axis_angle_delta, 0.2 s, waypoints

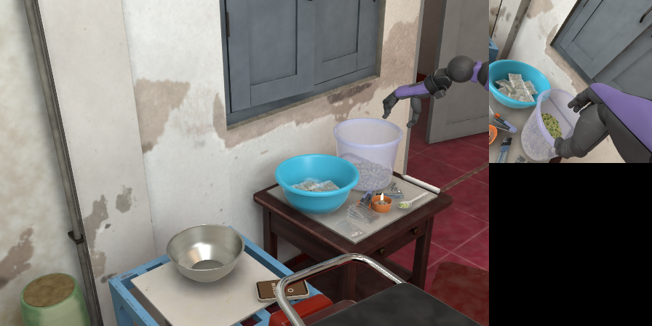R 588 -81 220, 22 8 -97, 91 34 23, 60, tips 15 10 122, 21 85 123, 4 85 123, -12 85 120, -28 86 105. Base. Camera -359 1243 900, 70 -54 -46, -63 -78 -4

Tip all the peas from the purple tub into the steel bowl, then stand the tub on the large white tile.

position: 0.0 0.0 -1.3; gripper: 6.1; thumb: 0.0 0.0 0.0; index: 0.0 0.0 0.0; middle: 0.0 0.0 0.0; ring: 0.0 0.0 0.0; little: 0.0 0.0 0.0
